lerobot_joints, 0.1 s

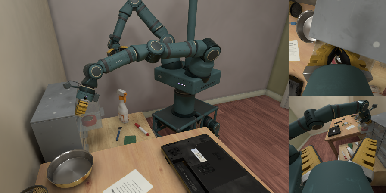R joints 34 20 6 125 69 74 38, 460 -194 1017, 32 94 -7, 93 -33 -14, 87. L joints -21 88 -70 29 40 47 166, 855 105 866, 55 17 -82, -18 -93 -31, 0. Torso joints 28. Camera 1029 819 1275, -54 -72 -45, -79 61 -4
{"right_j1.pos": 33.5, "right_j2.pos": 20.4, "right_j3.pos": 5.5, "right_j4.pos": 124.8, "right_j5.pos": 69.0, "right_j6.pos": 74.2, "right_j7.pos": 37.5, "right_grip.pos": 100, "left_j1.pos": -21.4, "left_j2.pos": 88.1, "left_j3.pos": -69.8, "left_j4.pos": 28.8, "left_j5.pos": 39.8, "left_j6.pos": 47.3, "left_j7.pos": 166.5, "left_grip.pos": 0, "t1.pos": 28.5}

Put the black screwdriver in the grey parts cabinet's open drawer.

{"right_j1.pos": 33.5, "right_j2.pos": 20.4, "right_j3.pos": 5.5, "right_j4.pos": 124.8, "right_j5.pos": 69.0, "right_j6.pos": 74.2, "right_j7.pos": 37.5, "right_grip.pos": 100, "left_j1.pos": -20.3, "left_j2.pos": 89.0, "left_j3.pos": -70.5, "left_j4.pos": 26.2, "left_j5.pos": 39.2, "left_j6.pos": 48.6, "left_j7.pos": 167.7, "left_grip.pos": 17, "t1.pos": 28.5}
